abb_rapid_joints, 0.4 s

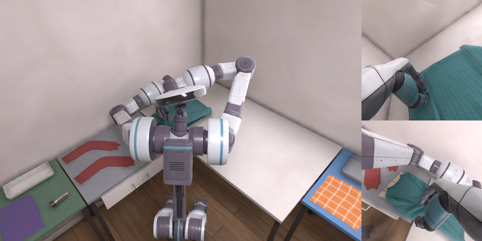R joints 143 20 -86 135 88 -75 71, 390 135 262, -14 -16 -98, 66 72 -21, 40, tips 22 27 153, 30 88 155, 6 88 154. L joints 96 36 -64 91 64 -62 7, 849 59 64, 4 -2 -100, -74 67 -4, 10, tips 21 -31 154, 29 -60 154, 6 -63 154. Torso joints 370. Base. Camera -788 -133 1292, 74 10 -66, 9 -99 -5
T_ROB_R: MoveAbsJ [142.6,20.0,-86.1,135.3,87.7,-75.1,71.3], vmax, fine, tool0;
T_ROB_R: g_MoveTo 40.3;
T_ROB_R: Set_thumb [21.6,27.3,153.0];
T_ROB_R: Set_index [29.9,87.8,154.8];
T_ROB_R: Set_middle [5.6,88.2,154.4];
T_ROB_L: MoveAbsJ [96.4,35.7,-63.7,91.4,64.3,-61.7,7.3], vmax, fine, tool0;
T_ROB_L: g_MoveTo 9.9;
T_ROB_L: Set_thumb [20.9,-31.5,153.6];
T_ROB_L: Set_index [29.5,-60.3,153.9];
T_ROB_L: Set_middle [5.7,-63.1,154.2];
Set_torso [369.7];
Set_base [0.0,0.0,0.0];

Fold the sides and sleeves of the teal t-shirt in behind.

T_ROB_R: g_MoveTo 40.6;
T_ROB_R: Set_thumb [21.6,27.4,153.0];
T_ROB_R: Set_index [29.9,88.7,154.9];
T_ROB_R: Set_middle [5.7,87.6,154.4];
T_ROB_L: MoveAbsJ [96.7,35.7,-63.4,92.1,64.2,-62.3,8.0], vmax, fine, tool0;
T_ROB_L: g_MoveTo 0.0;
T_ROB_L: Set_thumb [24.0,-61.6,144.3];
T_ROB_L: Set_index [28.5,-43.7,146.8];
T_ROB_L: Set_middle [6.8,-54.8,149.9];
